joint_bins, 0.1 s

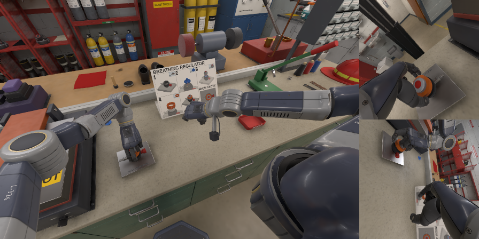R joints 74 102 -105 118 68 -32 -1, 473 -251 187, 34 -26 -91, 62 79 1, 33, tips 15 13 125, 15 80 125, 6 43 74, -10 40 66, -21 39 60. L joints -3 79 -98 31 111 -108 -146, 494 47 83, 0 0 -100, 100 -3 0, 66, tips 15 -6 125, 24 -87 125, 7 -87 126, -10 -40 66, -22 -39 60. Torso joints 672. Base. Head -22 47. Camera 108 -33 653, 63 -25 -73, -38 -93 0

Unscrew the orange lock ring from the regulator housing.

128 128 128 128 128 128 128 88 128 128 128 128 128 128 128 128 128 128 128 128 128 128 128 127 128 128 127 128 128 128 176 128 128 128 128 128 128 128 129 128 128 128 128 128 128 128 128 128 128 128 128 128
